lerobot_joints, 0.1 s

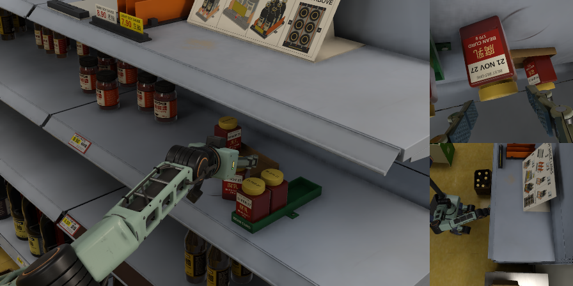R joints -102 -55 -79 104 -52 24 -2, 660 4 112, 79 47 -40, -51 86 0, 72. Torso joints 79. Camera -69 -919 755, 52 72 -46, 81 -58 1
{"j1.pos": -101.8, "j2.pos": -54.8, "j3.pos": -78.5, "j4.pos": 104.2, "j5.pos": -51.6, "j6.pos": 24.3, "j7.pos": -1.9, "grip.pos": 52, "t1.pos": 78.7}

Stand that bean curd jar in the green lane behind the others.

{"j1.pos": -104.1, "j2.pos": -61.5, "j3.pos": -76.4, "j4.pos": 101.2, "j5.pos": -50.4, "j6.pos": 30.4, "j7.pos": -9.5, "grip.pos": 44, "t1.pos": 78.7}
